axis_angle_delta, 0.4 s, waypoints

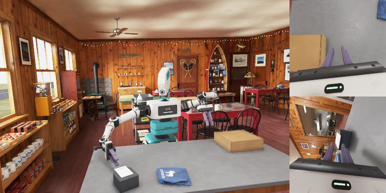R 657 -590 93, 95 24 -18, -18 -4 -98, 30. L 510 220 211, 47 0 -88, -1 -100 0, 30. Base. Camera 1840 -729 672, -95 28 -13, 29 96 -4

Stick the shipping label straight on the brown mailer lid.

right position: 4.7 1.2 -1.5; rotation: 0.21 -0.97 -0.12 2.6
left position: 0.0 0.0 0.0
base: 0.0 0.0 0.0
